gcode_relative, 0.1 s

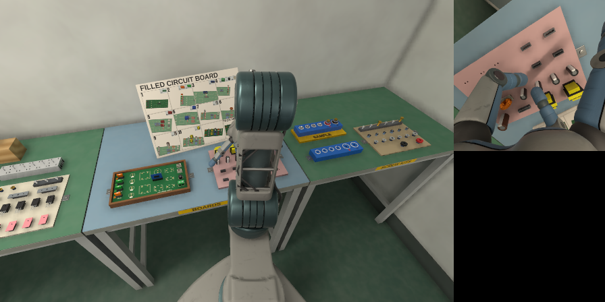R 424 -268 841, 1 3 -100, 99 -13 0, 14, tips 0 -17 158, 124 0 138, 0 16 157, -124 0 138. Base. Head -37 45. Camera 5 115 1436, 56 -42 -71, -60 -80 0

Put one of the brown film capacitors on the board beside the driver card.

G91 G1 X-5.7 Y-10.9 Z-3.2 A0.0 B-0.2 C-3.3 S14.5
